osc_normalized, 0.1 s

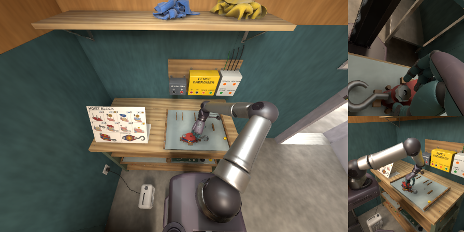R 463 -16 88, 0 0 -100, -91 40 0, 24, tips 15 20 124, 15 75 125, 6 43 74, -10 40 66, -21 39 60. Base. Camera 20 155 866, 63 2 -78, 3 -100 0

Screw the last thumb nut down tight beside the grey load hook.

[0.000, 0.002, 0.003, -0.001, 0.002, 0.032, 0.49, 0.000, 0.000, 0.000, 0.000, 0.000, 0.000, 0.000, 0.000, 0.000, 0.000, 0.000, 0.000, 0.000, 0.000, 0.000, 0.000, 0.000, 0.000]
